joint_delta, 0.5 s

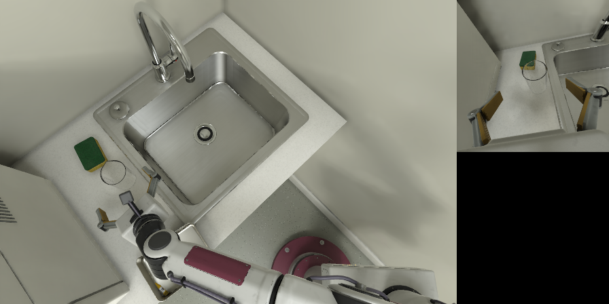R joints -76 49 66 125 -26 69, 326 789 103, 53 60 -61, 75 -66 0, 144. Camera 218 506 834, 30 1 -95, 4 -100 1

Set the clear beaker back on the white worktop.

R440387614476452558500
